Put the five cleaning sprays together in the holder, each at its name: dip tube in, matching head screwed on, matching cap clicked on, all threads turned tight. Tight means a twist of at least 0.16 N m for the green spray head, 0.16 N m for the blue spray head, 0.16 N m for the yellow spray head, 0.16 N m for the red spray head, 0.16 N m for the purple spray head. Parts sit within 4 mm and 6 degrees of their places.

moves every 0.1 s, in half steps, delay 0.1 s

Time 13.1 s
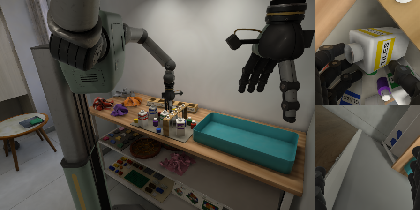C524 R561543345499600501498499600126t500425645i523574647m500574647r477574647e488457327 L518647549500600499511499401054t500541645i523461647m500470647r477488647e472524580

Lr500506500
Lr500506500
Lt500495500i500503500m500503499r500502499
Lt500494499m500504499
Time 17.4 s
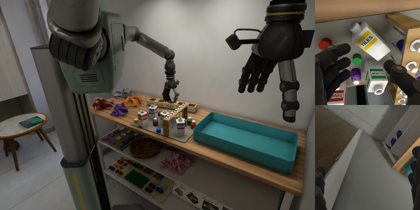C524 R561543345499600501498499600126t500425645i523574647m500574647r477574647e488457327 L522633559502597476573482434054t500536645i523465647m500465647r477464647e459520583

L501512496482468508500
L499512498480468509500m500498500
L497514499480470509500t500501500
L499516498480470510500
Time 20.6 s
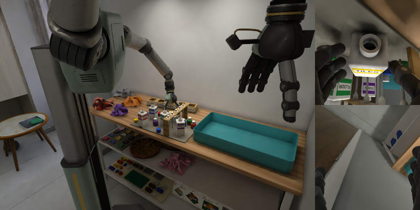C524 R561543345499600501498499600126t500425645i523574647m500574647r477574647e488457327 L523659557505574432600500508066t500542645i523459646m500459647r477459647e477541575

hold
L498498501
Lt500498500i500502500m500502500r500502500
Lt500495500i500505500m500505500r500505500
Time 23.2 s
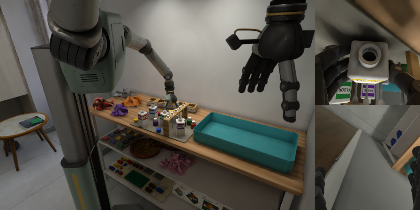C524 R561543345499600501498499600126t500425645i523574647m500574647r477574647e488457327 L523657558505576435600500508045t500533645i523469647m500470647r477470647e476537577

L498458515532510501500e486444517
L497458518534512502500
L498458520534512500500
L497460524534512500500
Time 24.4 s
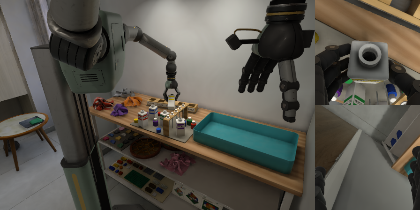C524 R561543345499600501498499600126t500425645i523574647m500574647r477574647e488457327 L523636576500600501599500483045t500533645i523470647m500470647r477470647e462520582

L499480536535512491500
L497484537533510492500
L497486539533510492500
L498490540534512489500
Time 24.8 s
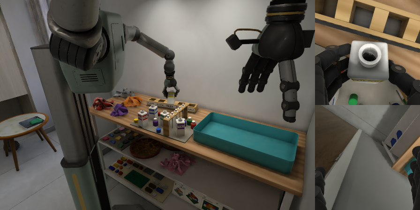C524 R561543345499600501498499600126t500425645i523574647m500574647r477574647e488457327 L523632585507596526597500475045t500533645i523470647m500470647r477470647e459520583

L496494541534512489500
L496496541532512490500
L498500540532512488500
L496504539531512486500
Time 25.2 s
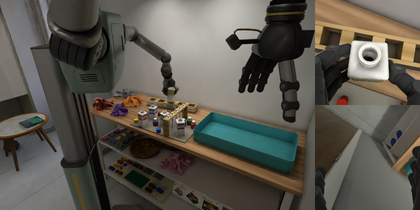C524 R561543345499600501498499600126t500425645i523574647m500574647r477574647e488457327 L523631595517586548594500466045t500533645i523470647m500470647r477470647e455520583

L494506535529510487500
L495508531526508490500
L496506522518508492500
L496504514513506494500
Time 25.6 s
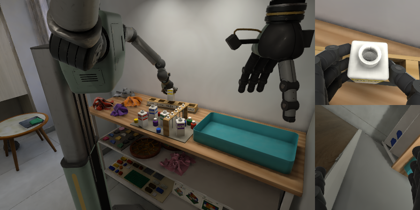C524 R561543345499600501498499600126t500425645i523574647m500574647r477574647e488457327 L523632603528572563591500459045t500533645i523470647m500470647r477470647e454521583

L496502508
hold
hold
hold
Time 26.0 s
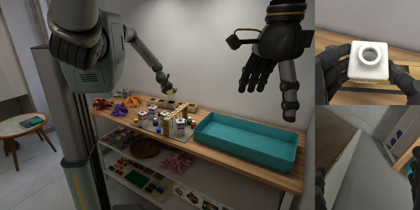C524 R561543345499600501498499600126t500425645i523574647m500574647r477574647e488457327 L523633606532568566590500457045t500533645i523470647m500470647r477470647e453522583

L499504498
L499512498502500499500
L499518498503500501500
L499518498
L499516498
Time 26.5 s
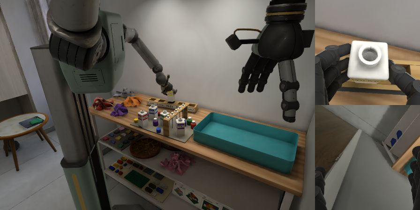C524 R561543345499600501498499600126t500425645i523574647m500574647r477574647e488457327 L523636606531567567590501457045t500533645i523470647m500470647r477470647e457523583

L499518498
L497524499
L497530499e519522494
L497532499
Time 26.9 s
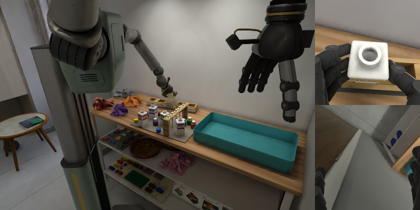C524 R561543345499600501498499600126t500425645i523574647m500574647r477574647e488457327 L524642606531567567590501457045t500533645i523470647m500470647r477470647e461526582

L497534497500502500500
L499524498
L497516499
L497508497
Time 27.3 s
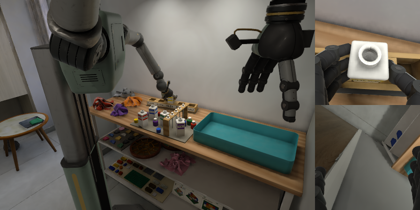C524 R561543345499600501498499600126t500425645i523574647m500574647r477574647e488457327 L523648606531567567590501457045t500533645i523470647m500470647r477470647e464529581

L497504497
hold
hold
hold
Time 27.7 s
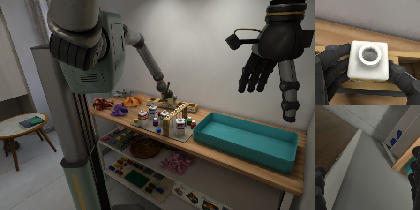C524 R561543345499600501498499600126t500425645i523574647m500574647r477574647e488457327 L523650606531567567590501457045t500533645i523469647m500470647r477470647e465530581

Lt500493498i500504499m500504499r500504499
Lt500501500i500501500m500501500r500501500
Li500499500m500499500r500499500
L499498498
Lt500500499i500498500m500498500r500499500
Lt500501500i500498500r500498500
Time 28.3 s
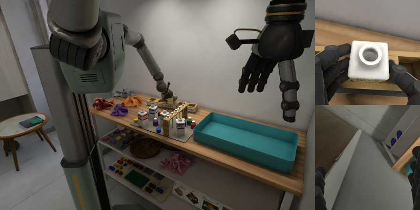C524 R561543345499600501498499600126t500425645i523574647m500574647r477574647e488457327 L523650606531567567590501457049t500535645i523468647m500468647r477468647e465530581

Lt500505500i500495500m500494500r500494500
Lt500508500i500493500m500493500r500491500
Lt500506500r500493500
Lr500496500
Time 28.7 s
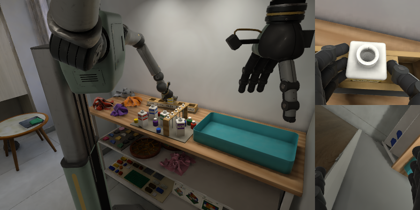C524 R561543345499600501498499600126t500425645i523574647m500574647r477574647e488457327 L524650605531567567590501457060t500540645i523462647m500462647r477461647e465530581

Lt500501500r500499500
hold
L497488499
L497472499
L497452497
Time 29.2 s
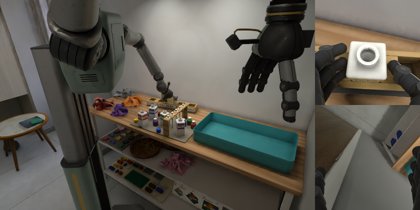C524 R561543345499600501498499600126t500425645i523574647m500574647r477574647e488457327 L524649606531567567590501457062t500541645i523461647m500461647r477461647e465530581

L495434497496498501500
L486432483489498504500
L471444461480498509500
L456462440472498511500
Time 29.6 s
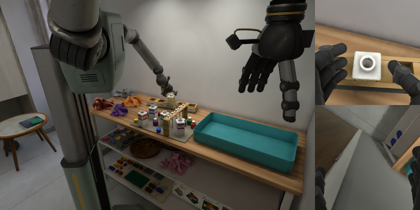C524 R561543345499600501498499600126t500425645i523574647m500574647r477574647e488457327 L522637604530570564590500457062t500541645i523461647m500461647r477461647e455523583

L448476428468498512500
L444486421465498515500
L442492417463496516500
L442496417463496516500
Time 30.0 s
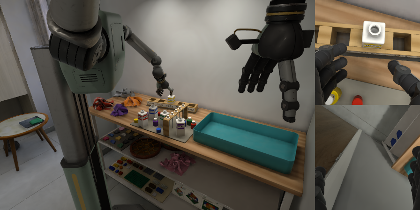C524 R561543345499600501498499600126t500425645i523574647m500574647r477574647e488457327 L510631587521587544591499458062t500541645i523461647m500461647r477461647e442517583

L441498418465496515500
L441498418465496515500e475496500
L441498418463496516500e476498497
L444498423465498515500e479498500
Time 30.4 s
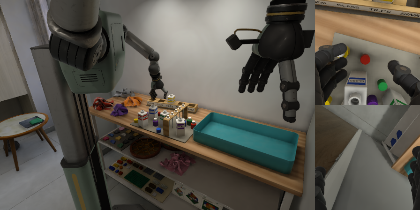C524 R561543345499600501498499600126t500425645i523574647m500574647r477574647e488457327 L498631569510597520592498461062t500541645i523461647m500461647r477461647e436515583

L452500433471498513500
L465504450478498509500
L478512469485498507500
L489512485
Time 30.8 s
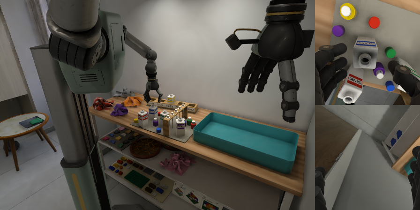C524 R561543345499600501498499600126t500425645i523574647m500574647r477574647e488457327 L489631556502600501593499463062t500541645i523461647m500461647r477461647e434515583

hold
hold
L497498499
hold
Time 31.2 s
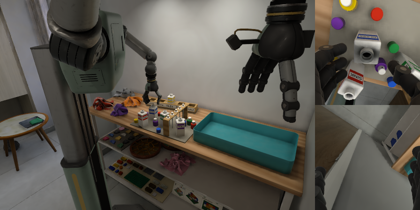C524 R561543345499600501498499600126t500425645i523574647m500574647r477574647e488457327 L488633555501600499593499463062t500541645i523461647m500461647r477461647e435515583

L497508499
L496522501
L496540501
L496554501501502502500
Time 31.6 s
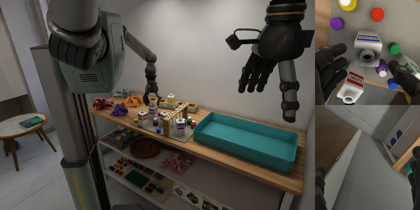C524 R561543345499600501498499600126t500425645i523574647m500574647r477574647e488457327 L488638555500600499593499463062t500541645i523461647m500461647r477461647e438516583

L498554501
L497540499
L496522499
L497506499499500498500
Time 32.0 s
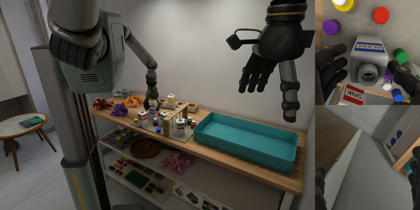C524 R562543345499600501498499600126t500425645i523574647m500574647r477574647e488457327 L488647555499600499593500462062t500541645i523461647m500461647r477461647e445518584

L497500499
hold
L497498499t500496500i500503500m500504500r500504500
Lt500495500i500505500m500505500r500505500
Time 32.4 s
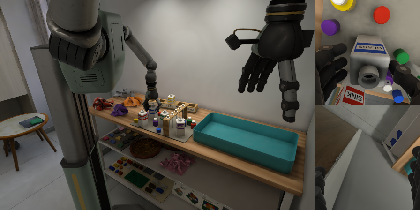C524 R561543345499600501498499600126t500425645i523574647m500574647r477574647e488457327 L488647555500600499593499462062t500541645i523461647m500461647r477461647e445519584

Lt500495500m500505500r500505500
Lt500495500i500505500m500505500r500505500
Lt500495500i500505500m500505500r500505500
Lt500495500i500505500m500505500r500505500
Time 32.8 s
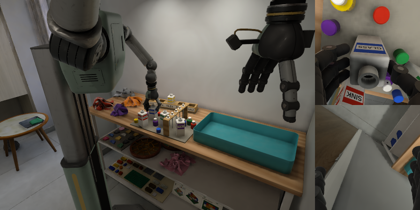C524 R561543345499600501498499600126t500425645i523574647m500574647r477574647e488457327 L488647555500600499593499462050t500535645i523467647m500467647r477467647e445519584

Lt500495500i500505500m500505500r500505500
Lt500500499i500505500m500501500r500506500
Lt500497499i500501499m500502499r500502499
Lt500491498i500503499m500504499r500503499
Lt500485497i500504499m500506499r500504499
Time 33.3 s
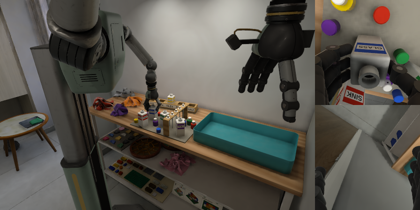C524 R561543345499600501498499600126t500425645i523574647m500574647r477574647e488457327 L488647555500600499593499462048t500535645i523470647m500470647r477470647e445519584

Lt500485497i500506499m500506499r500505499
Lm500507499r500507499
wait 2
L497480499
L499460503
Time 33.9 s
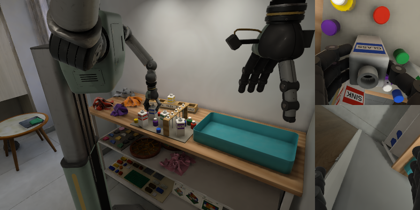C524 R561543345499600501498499600126t500425645i523574647m500574647r477574647e488457327 L488647555500600499593500462045t500533645i523470646m500470647r477470647e444518584

L505440517
L509428535500502500500e446484496
L515432562
L521448586500502500500
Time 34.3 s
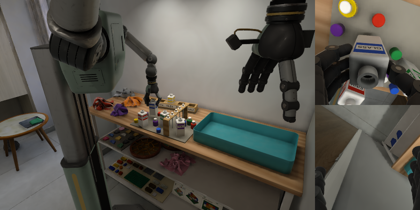C524 R561543345499600501498499600126t500425645i523574647m500574647r477574647e488457327 L489635559500600499592499462045t500533645i523470646m500470647r477470647e436515583

L525468599
L527482607500504500500
L528492609
L528496609501502502500
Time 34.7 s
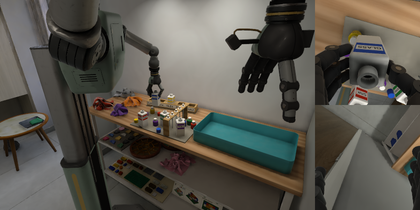C524 R561543345499600501498499600126t500425645i523574647m500574647r477574647e489457327 L494628580500600499592499460045t500533645i523470646m500470647r477470647e433514582

L527498605501502502500
L526500603502504499500
L524504595
L521506581502502499500
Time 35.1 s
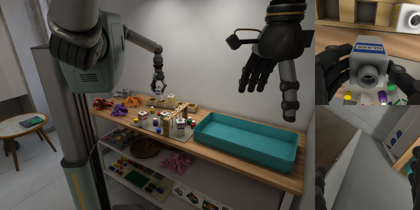C524 R561543345499600501498499600126t500425645i523574647m500574647r477574647e488457327 L501628606500600498591499458045t500533645i523470646m500470647r477470647e444516584

L512510553
L505514530
L499510511
hold
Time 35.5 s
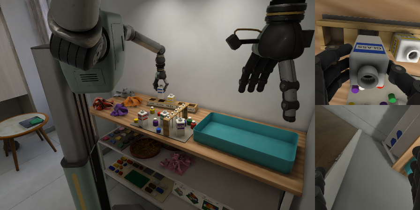C524 R561543345499600501498499600126t500425645i523574647m500574647r477574647e488457327 L504631617500600498590500457045t500533645i523470646m500470647r477470647e451519584

hold
hold
L499506498
L500514500
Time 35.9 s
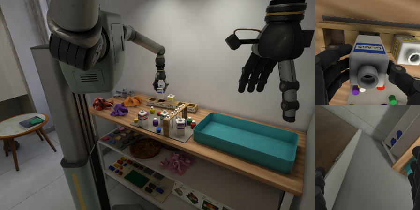C524 R561543345499600501498499600126t500425645i523574647m500574647r477574647e488457327 L504631617500600499590500457045t500533645i523470646m500470647r477470647e451519584

L499516498502502499500
L499516498
L497516499
L497516499
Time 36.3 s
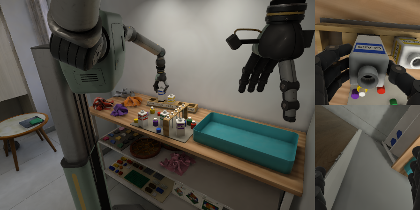C524 R561543345499600501498499600126t500425645i523574647m500574647r477574647e488457327 L504635617500600500590500456045t500533645i523470646m500470647r477470647e452520583

L499522496
L499530496
L497534499
L499532498
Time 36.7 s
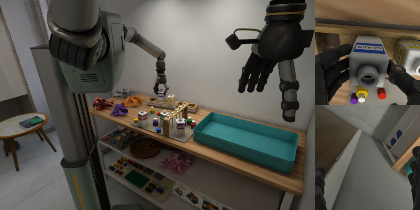C524 R561543345499600501498499600126t500425645i523574647m500574647r477574647e488457327 L504642617500600499590500456045t500533645i523470646m500470647r477470647e457523583

L499524498
L497516499
L497508499
L497504499
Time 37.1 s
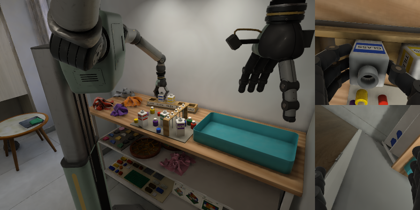C524 R561543345499600501498499600126t500425645i523574647m500574647r477574647e488457327 L504647617500600499590500457045t500533645i523470646m500470647r477470647e459525583

hold
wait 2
Lt500493499i500504499m500504499r500504499
Lt500499500i500501500m500501500r500501500
Lt500501500i500499500m500499500r500499500
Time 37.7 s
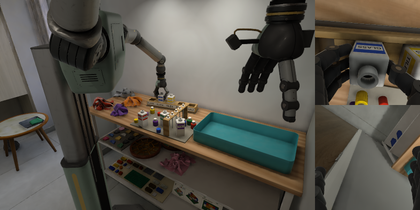C524 R561543345499600501498499600126t500425645i523574647m500574647r477574647e488457327 L504648617500600499590500456046t500533645i523469646m500470647r477470647e459525582

Li500499500m500499500r500499500
Lt500501500i500498500m500499500r500498500
Lm500498500
Lt500505500i500495500m500495500r500495500
Lr500495500
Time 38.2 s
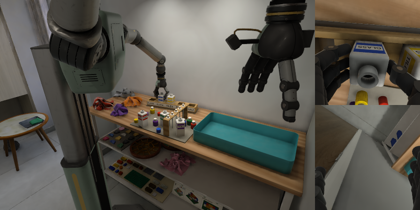C524 R561543345499600501498499600126t500425645i523574647m500574647r477574647e488457327 L504648617500600499590500456049t500535645i523468647m500468647r477468647e459525582

Lt500504500
Lt500501500
L499488496
L497474497
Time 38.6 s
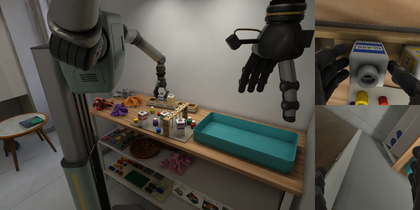C524 R561543345499600501498499600126t500425645i523574647m500574647r477574647e488457327 L504648617500600500590500456057t500539645i523464647m500464647r477463647e459525582

L498456494500496500500
L496444489500488500500
L500444466500480500500t500502500i500498500m500497500r500498500
L501456437500472500500
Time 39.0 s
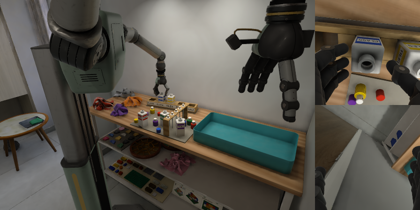C524 R561543345499600501498499600126t500425645i523574647m500574647r477574647e488457327 L504638615500600500593500462057t500539645i523463647m500464647r477463647e452520584

L502470413500468500500i500498500
Re506500505 L502480401500466500500m500499500e471494501
L505486396498464501500
L506490393497462499500
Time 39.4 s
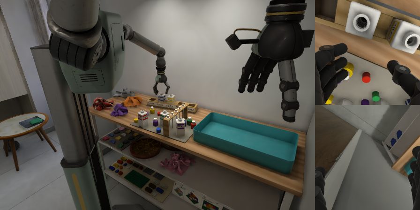C524 R561543345499600501498499600126t500425645i523574647m500574647r477574647e488457327 L505632597500600500599500485061t500540645i523462647m500461647r477462647e445517584

L500496395500464500500
L502496394500464500500
L504496394499462498500
L505498396499462498500
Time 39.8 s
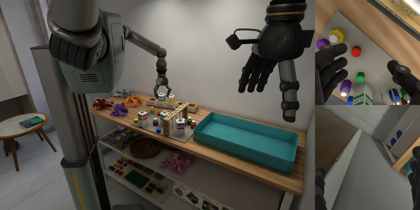C524 R561543345499600501498499600126t500425645i523574647m500574647r477574647e488457327 L506631577500600500600500509061t500540645i523462647m500461647r477462647e445517584

L504500394498462501500
L502500394498464501500
L502498394500464500500
L503498396499464498500
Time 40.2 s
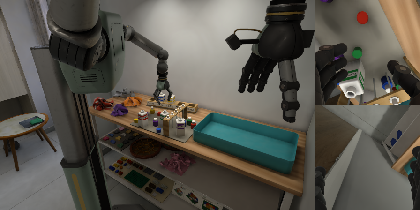C524 R561543345499600501498499600126t500425645i523574647m500574647r477574647e488457327 L507631551500600500592500539061t500540645i523462647m500461647r477461647e455520583

L503498405497466499500
L501498416498470501500e565514488
L500502439500476500500
L501510464500482500500
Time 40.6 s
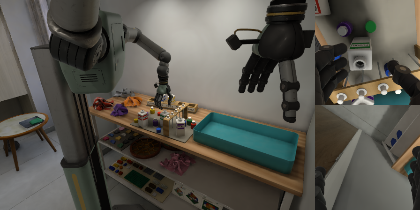C524 R561543344499600501498499600126t500425645i523574647m500574647r477574647e488457327 L508631532501600499580500560061t500540645i523462647m500461647r477461647e467523581

L497512484498488501500
L499506496
hold
hold
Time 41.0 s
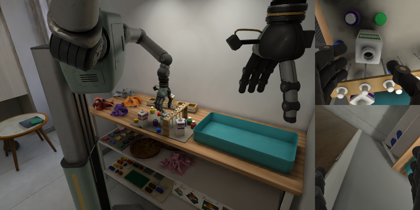C524 R561543345499600501498499600126t500425645i523574647m500574647r477574647e488457327 L509633529501600499576500565061t500540645i523462647m500461647r477461647e469524581

hold
L498514501
L498532501
L496546501
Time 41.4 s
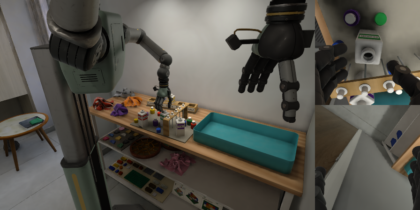C524 R561543344499600501498499600126t500425645i523574647m500574647r477574647e488457327 L509634529501600499576500565061t500540645i523462647m500461647r477461647e469525581

L496554501503500501500
L496546501
L498530501
L498514501
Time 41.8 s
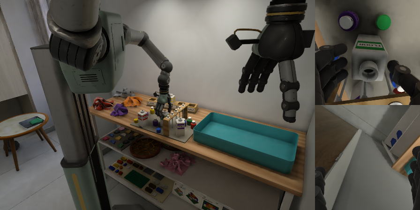C524 R561543345499600501498499600126t500425645i523574647m500574647r477574647e488457327 L508645529500600500576500565061t500540645i523462647m500461647r477461647e473529579

hold
hold
L497498499t500498500i500502500m500502500r500502500
Lt500495500i500505500m500505500r500505500
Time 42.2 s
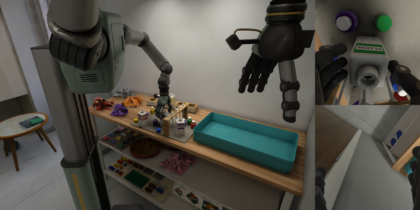C524 R561543344499600501498499600126t500425645i523574647m500574647r477574647e488457327 L508647529500600500576500565061t500540645i523462647m500461647r477462647e474530579

hold
Lt500495500i500505500m500505500r500505500
Lt500495500i500505500m500505500r500505500
Lt500495500i500505500m500505500r500505500
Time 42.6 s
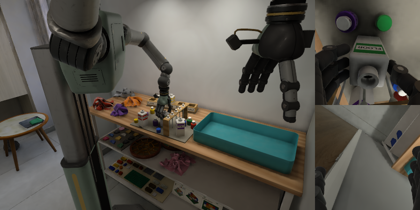C524 R561543344499600501498499600126t500425645i523574647m500574647r477574647e488457327 L509647529500600500576500565052t500536645i523466647m500466647r477466647e474530579

Lt500495500i500505500m500505500r500505500
Lt500500499i500501500m500505500r500501500
Lt500496499i500501499m500501499r500502499
Lt500491498i500504499m500503499r500504499
Lt500485497i500506499m500505499r500506499
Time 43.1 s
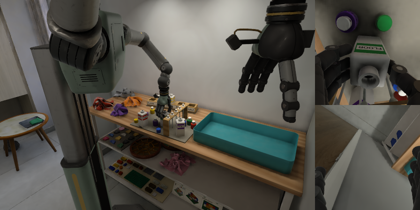C524 R561543344499600501498499600126t500425645i523574647m500574647r477574647e488457327 L508647529500600500576500565047t500535645i523469647m500470647r477469647e474530579

Lm500506499r500506499
Li500507499m500507499r500507499
Lr500508498
hold
hold
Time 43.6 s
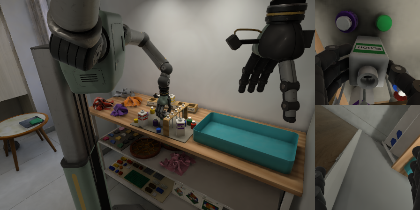C524 R561543344499600501498499600126t500425645i523574647m500574647r477574647e488457327 L509647529500600500576500565045t500532645i523469646m500469647r477469647e474530579

L497480499
L498460501
L497434509499496498500
L494416521500492500500
